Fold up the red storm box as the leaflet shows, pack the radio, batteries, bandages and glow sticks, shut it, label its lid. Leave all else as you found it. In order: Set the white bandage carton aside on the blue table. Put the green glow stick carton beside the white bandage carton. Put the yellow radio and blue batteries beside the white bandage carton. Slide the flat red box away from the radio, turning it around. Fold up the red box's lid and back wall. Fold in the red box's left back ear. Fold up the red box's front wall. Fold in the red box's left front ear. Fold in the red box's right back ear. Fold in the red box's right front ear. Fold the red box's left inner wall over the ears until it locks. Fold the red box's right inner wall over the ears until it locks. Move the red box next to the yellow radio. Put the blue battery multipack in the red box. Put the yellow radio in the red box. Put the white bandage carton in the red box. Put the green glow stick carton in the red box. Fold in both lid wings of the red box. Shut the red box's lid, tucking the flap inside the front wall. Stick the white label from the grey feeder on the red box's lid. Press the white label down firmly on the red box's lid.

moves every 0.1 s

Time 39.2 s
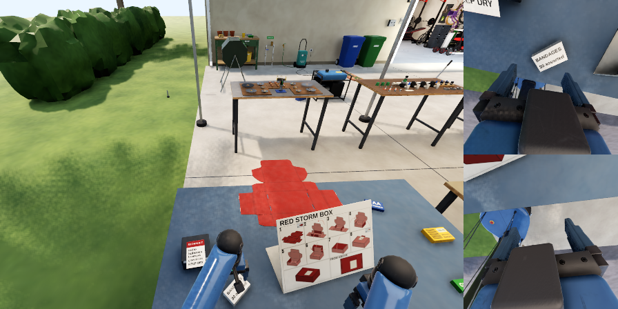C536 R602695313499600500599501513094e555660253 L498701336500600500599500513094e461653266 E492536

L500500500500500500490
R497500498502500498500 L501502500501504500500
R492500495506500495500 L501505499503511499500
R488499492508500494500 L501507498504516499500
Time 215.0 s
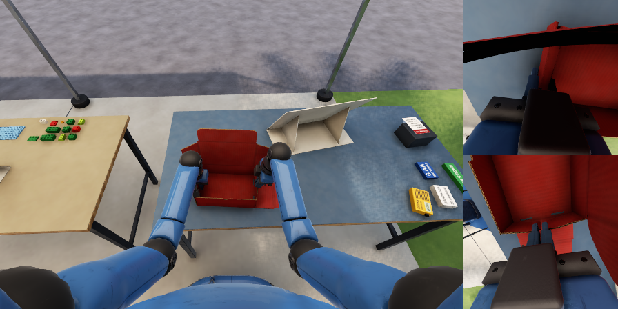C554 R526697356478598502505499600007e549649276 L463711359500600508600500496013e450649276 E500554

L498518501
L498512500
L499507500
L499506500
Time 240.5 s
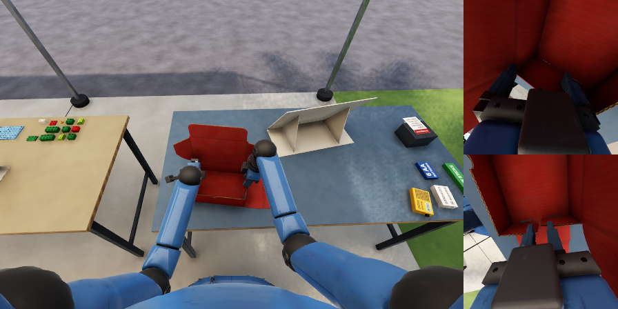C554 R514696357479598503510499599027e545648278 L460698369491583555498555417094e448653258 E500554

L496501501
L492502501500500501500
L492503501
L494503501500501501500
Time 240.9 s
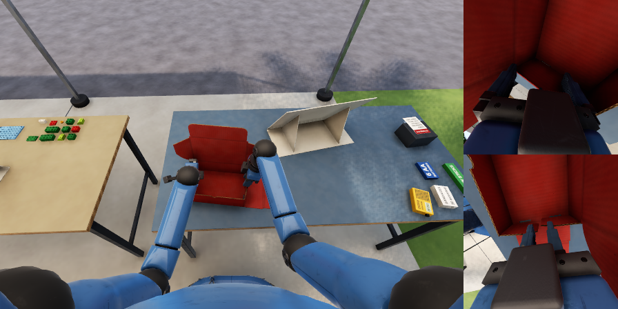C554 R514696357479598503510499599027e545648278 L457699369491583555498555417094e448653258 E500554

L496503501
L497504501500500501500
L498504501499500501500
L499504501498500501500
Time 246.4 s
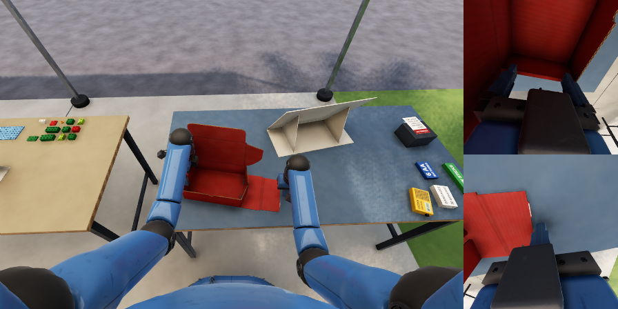C554 R557710350500600500600500491000e554651271 L453693366494600501486500401094e449644287 E500554

R498503501
R497506500500501500500
R496508499
R495509499500501500500
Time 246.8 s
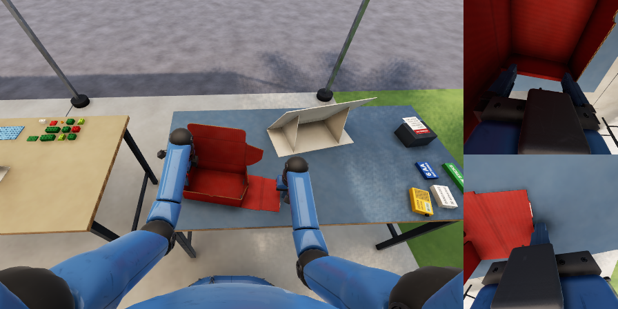C554 R556713350500600501599500490000e553651270 L453693366494600501486500401094e449644287 E500554

R495507500500501500500
R495503502
R494502502
R494502502
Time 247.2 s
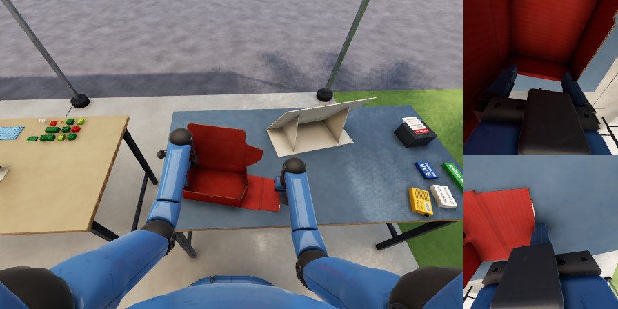C554 R554713350501600501599500489000e553651270 L452693366494600501486500401094e449644287 E500554

R494502502503500500500
R494501502510500499500
R494499502514501499500
R493499503513503501500
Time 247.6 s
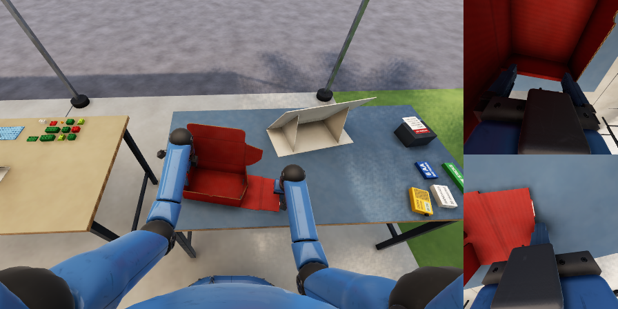C554 R554713349503599515599499486000e552653262 L452693366494600501486500401094e448644287 E500554

R494498503509505505500
R495499502505507511500
R496499502503506515500
R496499502502505515500
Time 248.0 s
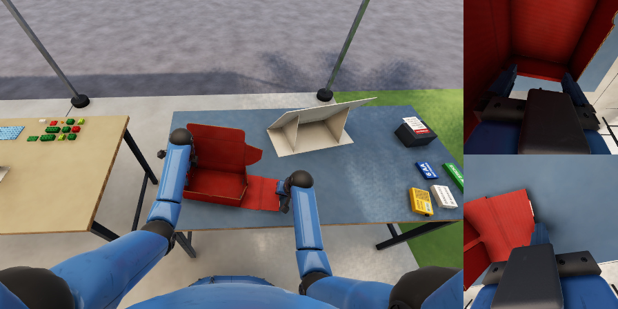C554 R553712349490597523596515478000e553654257 L452693366494600501486500401094e449644286 E500554

R497499503502504511500
R497500503
hold
hold
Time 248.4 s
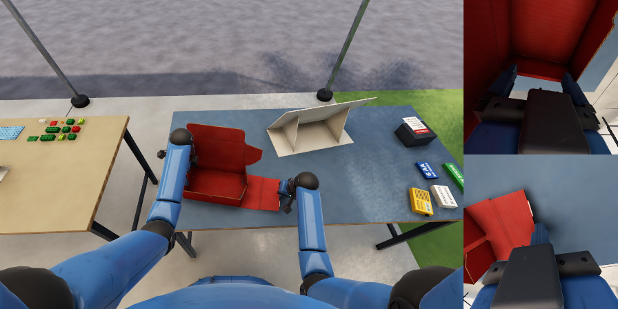C554 R553712349484596524594522475000e554654256 L452694366494600501486500401094e449644287 E500554

R497500502501501509500
R496498502501503517500
R496495502501504519500
R495491502502504519500
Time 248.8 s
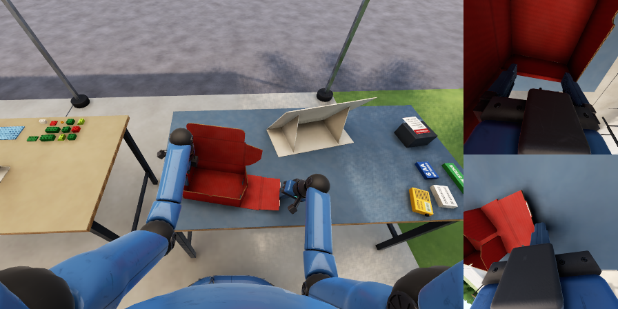C554 R553710349464589527586543472000e555654256 L452694366494600501486500401094e449644286 E500554

R493485502501504519500
R491478503501504519500
R487473504501502516500
R485472504502499511500
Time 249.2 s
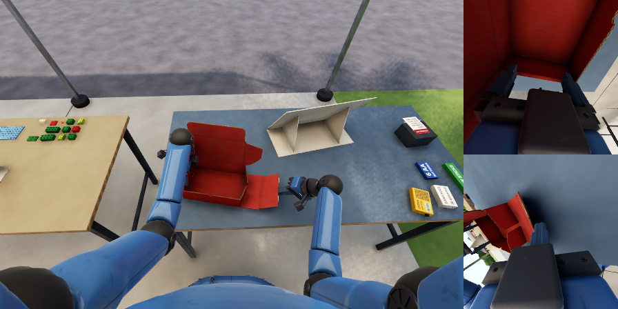C554 R549700350445578531572563470000e556654256 L453694366494600501486500401094e449644287 E500554

R484476505505493506500
R484481505508488502500
R480482505507490500500
R476480506504494499500
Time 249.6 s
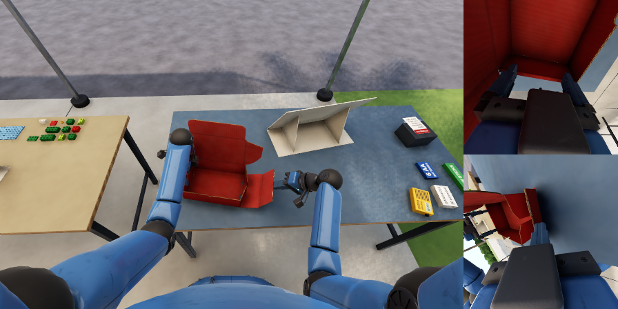C554 R542691351439573530573567486000e556654257 L453694366494600501486500401094e449644286 E500554

R472481506502498499500
R470484507501500498500
R468488507500501493500
R467491507499501489500
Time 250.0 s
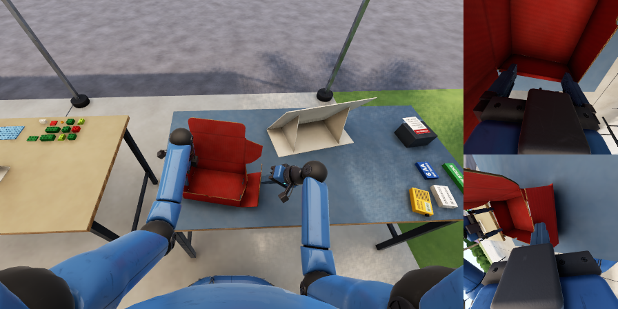C554 R529684353445578531579560487000e554654257 L452693366494600501486500401094e449644286 E500554

R469493507498501485500
R472495507498500483500
R475496506498500482500
R479497505498500483500
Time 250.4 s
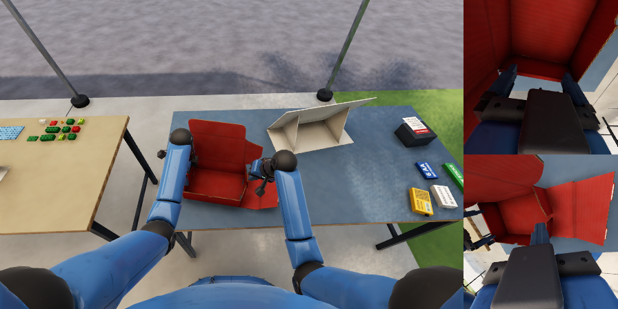C554 R517682355467590529591538485000e550653263 L453694366494600501486500401094e449644286 E500554

R487497505499500490500
R495500503
hold
hold
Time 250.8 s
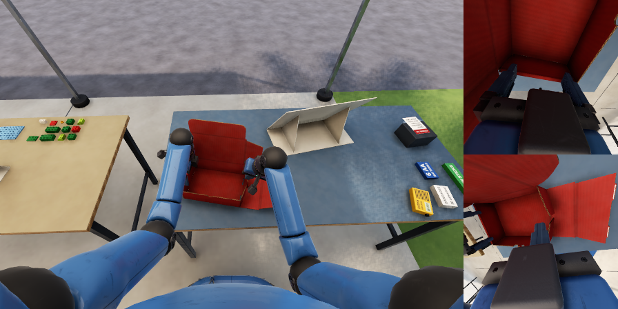C554 R514681356473592528593532485000e548652266 L453694366494600501486500401094e449644286 E500554

hold
hold
R500502503
R500502504
hold
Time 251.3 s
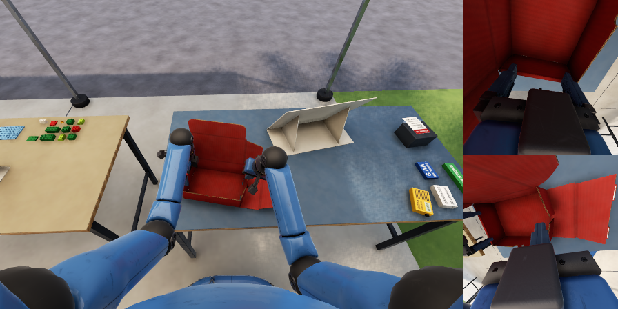C554 R515681356472592528593533485000e548652266 L453694366494600501486500401094e449644286 E500554

hold
hold
R521506498499500505500
R542510494498499511500
R550512492498498514500
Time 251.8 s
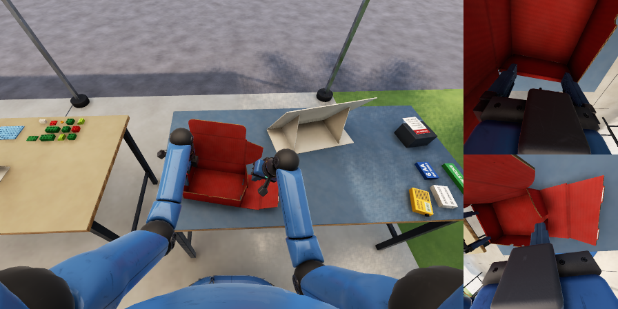C554 R524683355465590527591540485000e552653263 L453693366494600501486500401094e449644286 E500554

R550513493498498514500
R547518494499498514500
R542524494499498514500
R538530495499498515500
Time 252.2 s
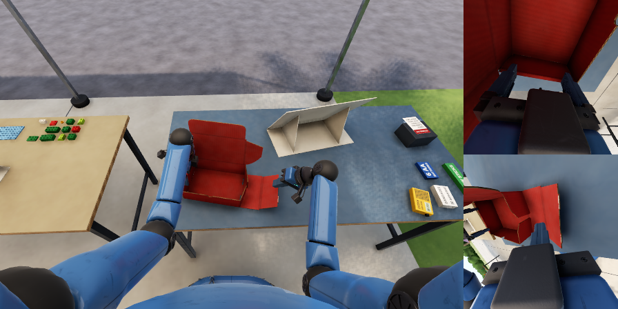C554 R545691351445580524580559487000e557653260 L453693366494600501486500401094e449644286 E500554

R533534496499498515500
R516538499500499512500
R498540502500500508500
R486529504500500504500
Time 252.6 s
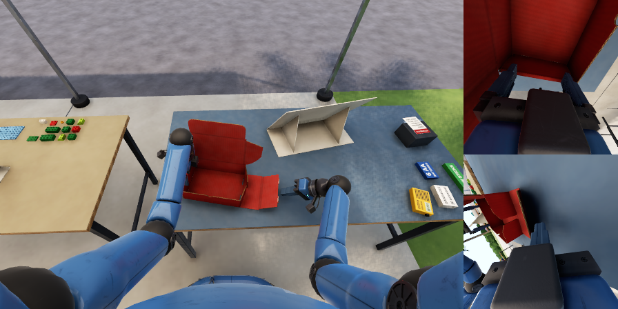C554 R552707350430567523567574489000e561652265 L452693366494600501486500401094e449644286 E500554

R482515504
R478506505500500500500
R476503505
R478500505
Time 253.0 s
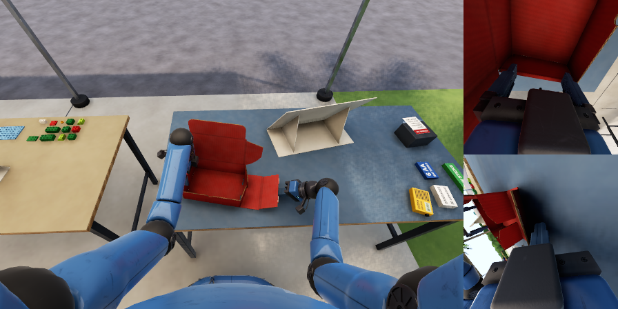C554 R543710351429566523566575489000e560652265 L453694366494600501486500401094e449644286 E500554

R482499504
R490499503
hold
hold
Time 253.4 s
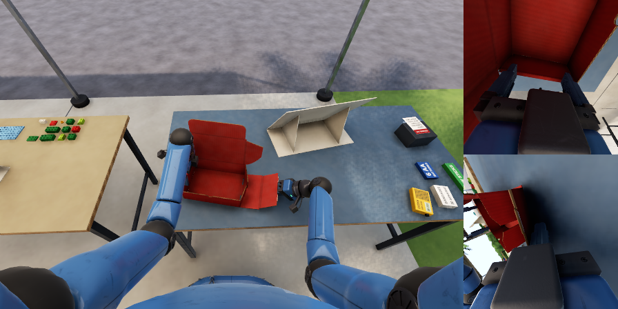C554 R539710352429566523566574489000e558652264 L453694366494600501486500401094e449644286 E500554

hold
R496494503
R491486503
R489481503
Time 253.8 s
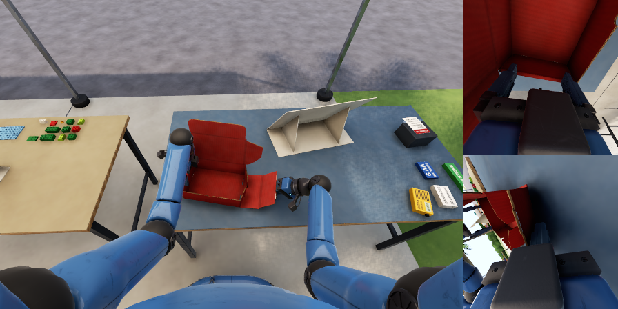C554 R536706352429566523566574489000e558653263 L453694366494600501486500401094e449644286 E500554

R488480504500500499500
R485479504499500495500
R482479505498500491500
R478481506498500489500
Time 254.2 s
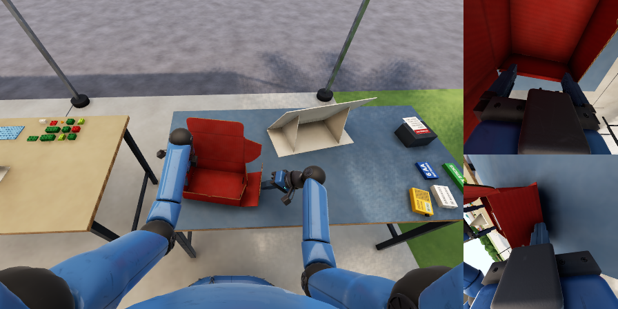C554 R530696353436574522573567488000e556653262 L452693366493600501486500401094e449644286 E500554

R476483506498500487500
R475486506498500486500
R474489507497500485500
R474493507497500484500
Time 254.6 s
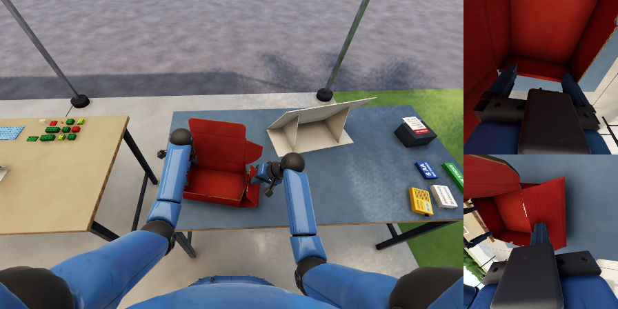C554 R519690355455587519586548486000e552652265 L452694366493600501486500401094e449644287 E500554

R474496507497500484500
R474500506497500484500
R477502505497500484500
R486502504498500490500
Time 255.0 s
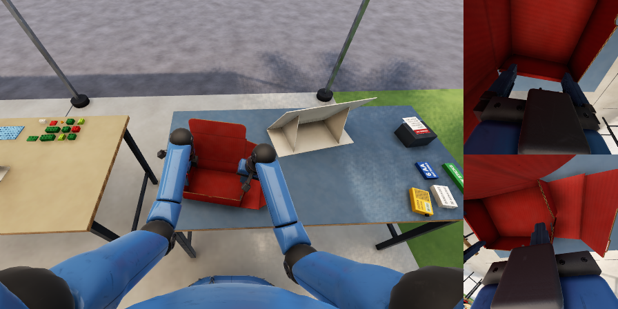C554 R509690357476596515595526484000e546650273 L453694366494600501486500401094e449644286 E500554

R495501503
hold
hold
hold
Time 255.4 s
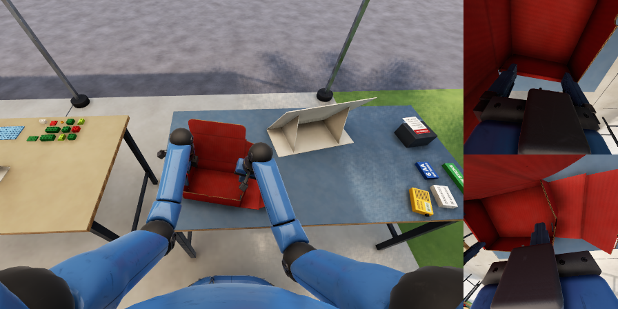C554 R509690357477596515595525484000e544650274 L453694366494600501486500401094e449644286 E500554

R517498499500500504530 L500499500500501499460
R534494496501500508500 L503489500499502498460
R541491493501500510500 L522486498499502496460
R542491492501499509500 L542490494500502495460
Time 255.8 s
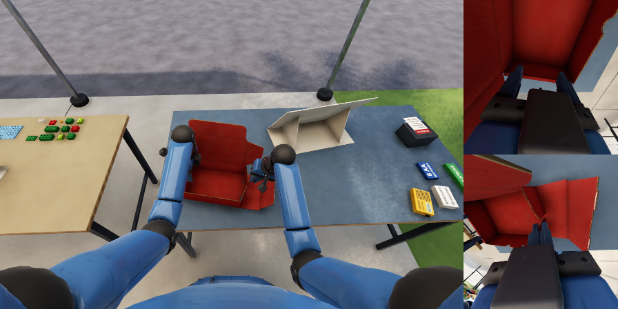C554 R523687354466593516592536484013e550651267 L459690364498600500483500401063e450644285 E500554

R541492492501499509500 L550495491499501494460
R539494492500500509500 L550497490499501493500
R533501495500500510500 L550499491499501493500
R527511496501499511500 L550500492499501494500
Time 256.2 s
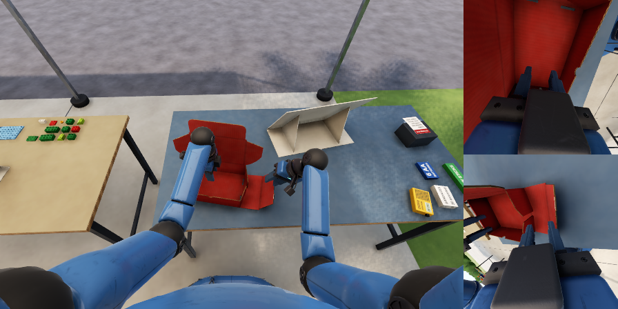C554 R539686352452586516585550486030e555652265 L482689360507600499481500402031e456644285 E500554

R523517497501499511500 L550499492499501494500
R518519497501500510500 L550498491499501493500
R510512498500500506500 L548501491498501494500
R503504498500500502500 L545504492499501495500
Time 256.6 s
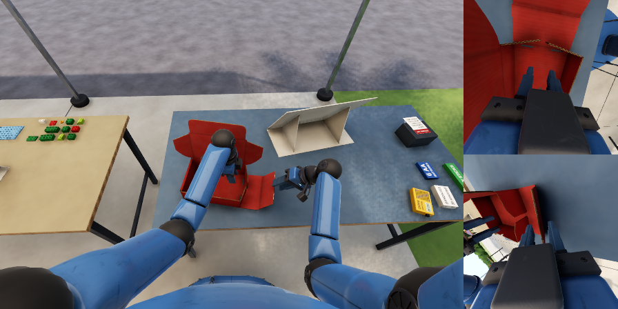C554 R545692351442579517579560487030e558652264 L503689357515599496480500402030e462643286 E500554

R500500500 L542509493499502495500
L536512494499502495500
L521508496
L507503498
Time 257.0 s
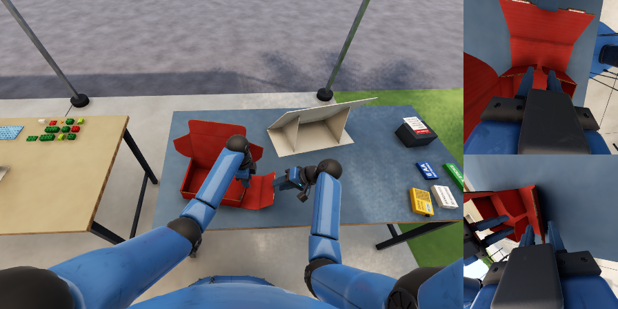C554 R545692350442580517579560487030e558652263 L516693354520598495478500403030e467641286 E500554

hold
hold
hold
hold
R500499499
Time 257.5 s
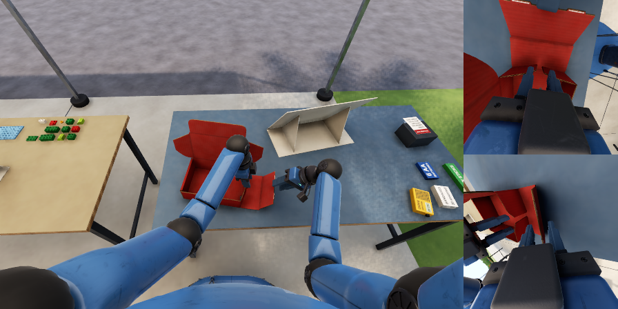C554 R545692351442580517579560487030e558652263 L516693354520598495478500403030e467641286 E500554

R501499498
hold
hold
hold
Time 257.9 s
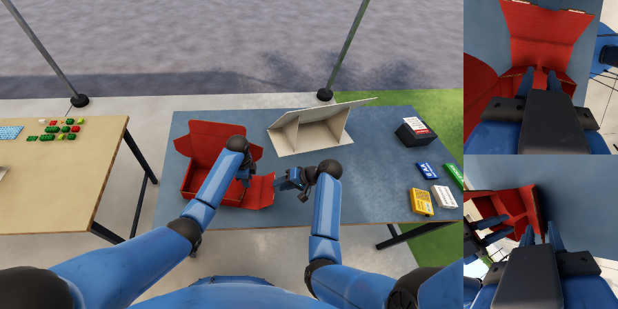C554 R546692350442580517579560487030e558652263 L516693354520598495478500403030e467641286 E500554

R494506500500500498500 L499505500500499500500
R489513501499500497500 L499510499
R487516501 L499511499500499500500
R487516501500500499500 L499509500
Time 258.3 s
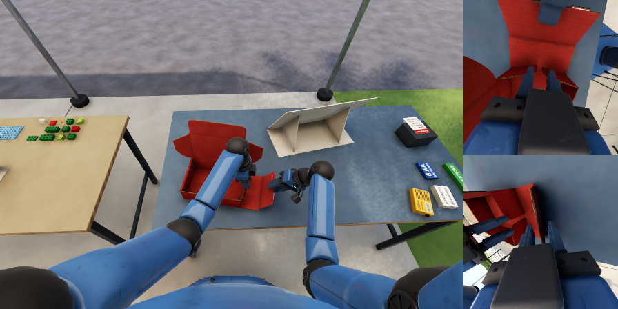C554 R541697351444581516580558486030e557653263 L516695354521598496479500402029e467641286 E500554

R488516501
R490515502
R494510502
hold
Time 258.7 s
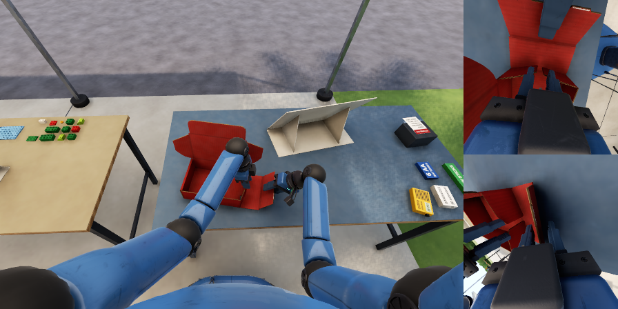C554 R537702351445582517581558486030e556653263 L516696355521598496479500402028e467641286 E500554

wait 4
R500500502
hold
hold
hold
R500500501500500500470
hold
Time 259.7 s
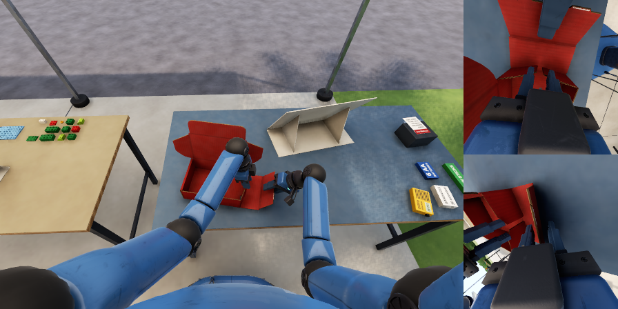C554 R538702351444581517581558486030e556653263 L516696355521598496479500402028e467641286 E500554

hold
hold
hold
hold
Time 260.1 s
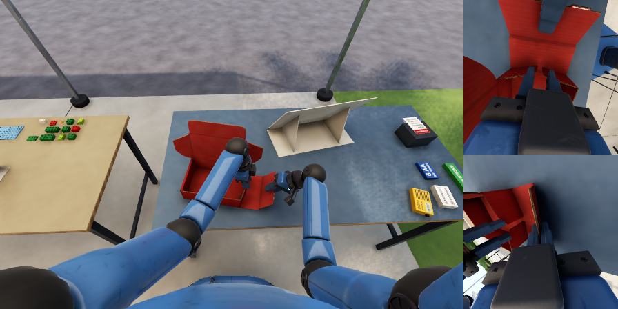C554 R537702352444581517580558486007e556653263 L516696355521598496479500402028e467641286 E500554

hold
hold
L496507500499499499500
L492507501498499495500
L488507501498499492500
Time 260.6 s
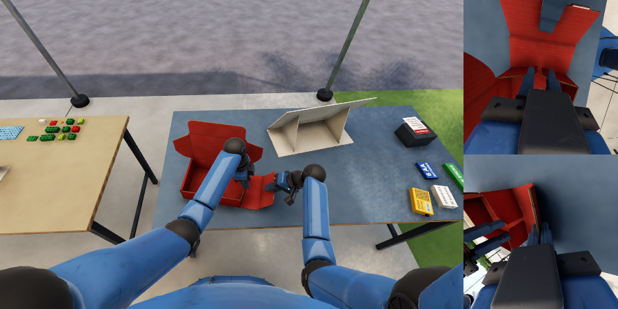C554 R537702352444581517580558486007e556653263 L515696355525597495480500402027e465642286 E500554

L487508502498498491500
R498496501500499497500 L487509502497498491500
R496488501499500495500 L488509501497498491500
R492481502499500493500 L489509501498498491500
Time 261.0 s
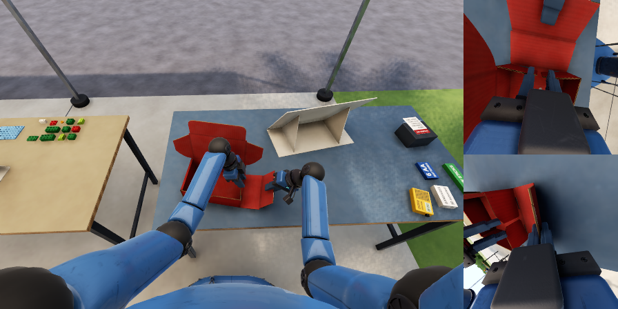C554 R537700352448584516583555486007e556653263 L510696356539592493482500402027e460644285 E500554

R488477503499499491500 L489509501498498491500
R484476504499499491500 L491509501498499493500
R482478504498500492500
R480481505498500492500
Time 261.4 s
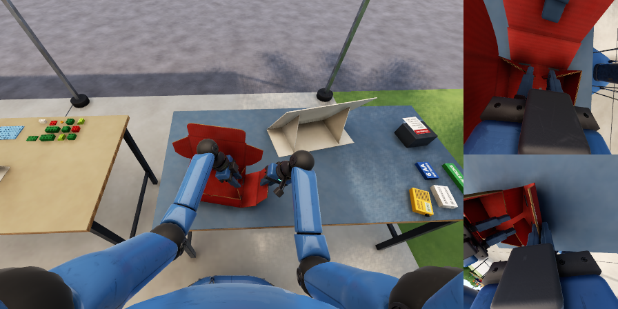C554 R530690353460591514590542484007e553652266 L506696356549587492483500401030e456645284 E500554

R478484505499499492500
R476486505499499492500
R475489505499499492500
R477493505499499493500
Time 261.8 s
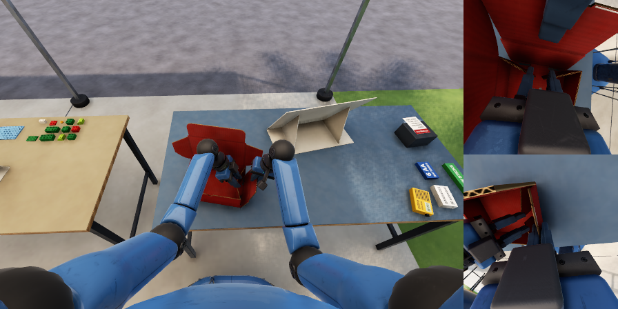C554 R520684354473596512594528484007e548650272 L506696356549587492483500401030e456645284 E500554

R480496504499500494500
R486499503
R494502502500499499500
R499504501
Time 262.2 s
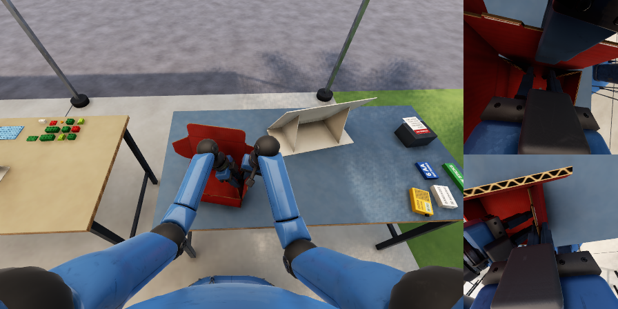C554 R514683356480597511596522484007e545649275 L506696356549587492483500401030e456645285 E500554

hold
hold
R500505501 L491491501500500503540
R500506501 L481477503501500506540
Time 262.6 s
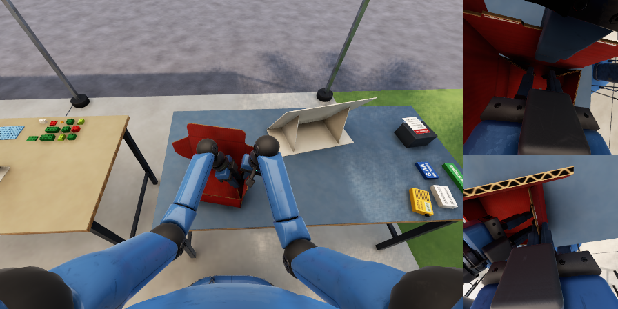C554 R514683356480597511596522484007e545649275 L504695356547588492483500401030e456645284 E500554

L466478507502500510540
L452489508502500514540
L446496509503500516540
L444499511503500516537
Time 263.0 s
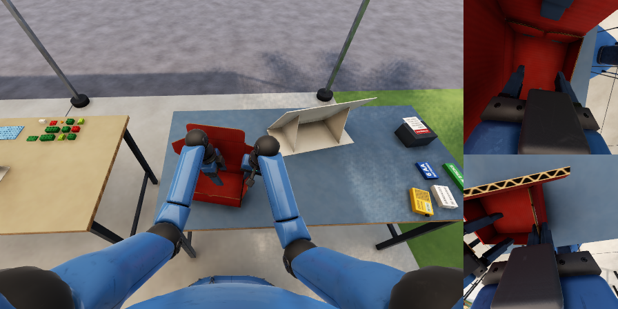C554 R514683356480597511596522484007e545649275 L486688359530595495484500401071e453645285 E500554

L444500511502500517500
L444499510502500517500
L446501510503500516500
L450504509503500515500
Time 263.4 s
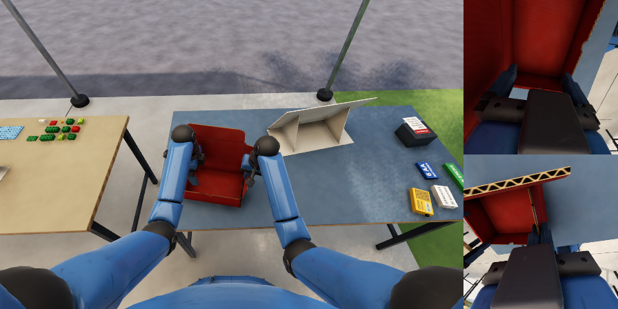C554 R514683355480597511596522484007e545649275 L462688363506600499484500401094e450645286 E500554

L466513506502500511500
L483520504501500507500
L494518502
L498512501
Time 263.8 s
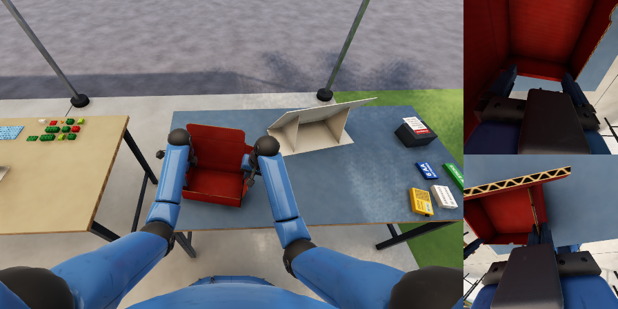C554 R514683356480597511596522484007e545649275 L452693365495600501484500401094e449645285 E500554

L499512501
hold
hold
R498503500500500500540
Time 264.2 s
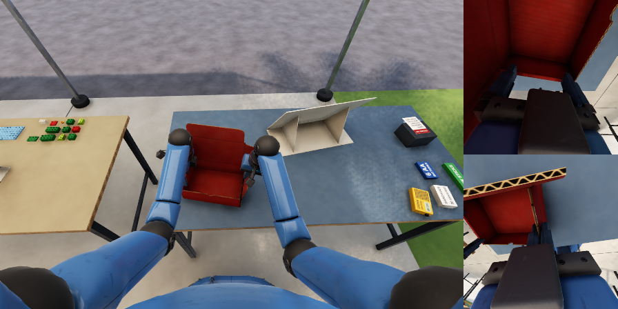C554 R514683356480597511596522484007e545649276 L452694365494600501484500401094e448645286 E500554

R497501501500501501540
R492498503501507502540
R486496505503514502540
R482496507504518502540
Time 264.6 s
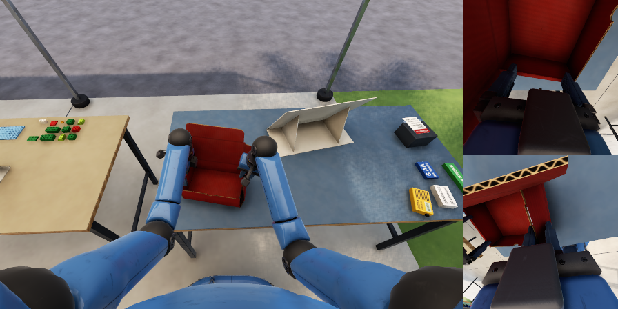C554 R511682357479597515594524474028e544649275 L452693365494600501484500401094e448645286 E500554

R480496509504518502540
R479495512504518503540
R478496513504518503537
R477498513504518502500
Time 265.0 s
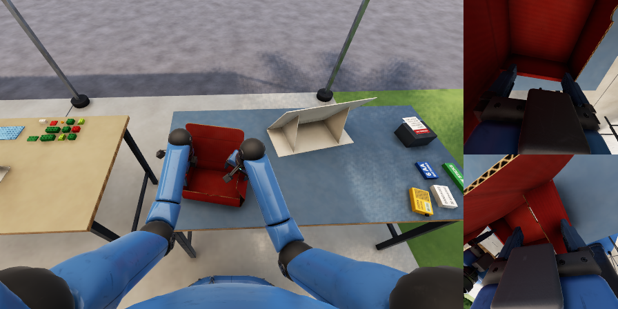C554 R502680360482595527582529451086e541649275 L452693365494600501484500401094e448645286 E500554

R478500512504518502500
R482504509504517502500
R486508507504517502500
R491511505504518503500
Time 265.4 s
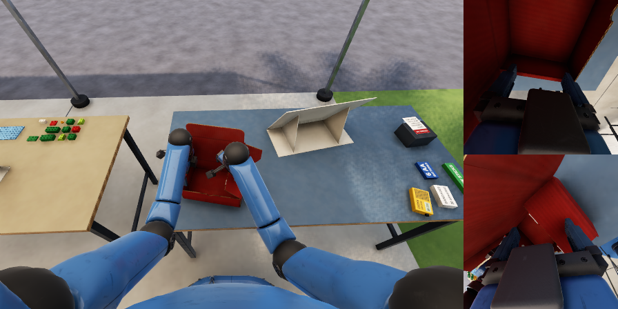C554 R495681364488592536565535433094e537648275 L452693365494600501484500401094e448645286 E500554

R494513503504518503500
R497516502504518502500
R499517501504518502500
R502516500503518503500
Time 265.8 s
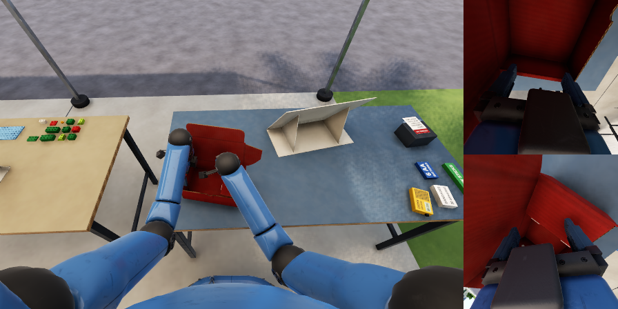C554 R493686364496589545543542420094e537649272 L452694365494600501484500401094e448645286 E500554

R505514501503517503500
R507514502504517502500
R508514502504518502500
R510515501503518502500
